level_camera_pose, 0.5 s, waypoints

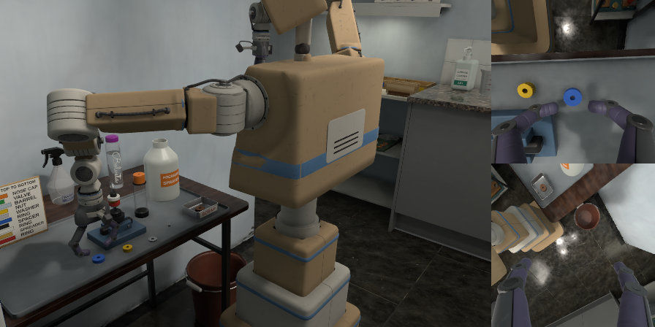R 53 244 1445, 0 100 0, -21 0 98, 126, tips 0 -74 146, 0 74 147. L -383 610 935, 1 100 0, -64 0 -77, 41, tips 0 29 130, 0 -28 131. Base. Camera 645, 1 35 94, 100 -2 0
R513561611500600500479500598126t500500500i500500500 L404652484501600500436500423041t500500500i500500500 B500500500

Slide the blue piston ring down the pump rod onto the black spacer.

L404660484500600500435500424041t500500501
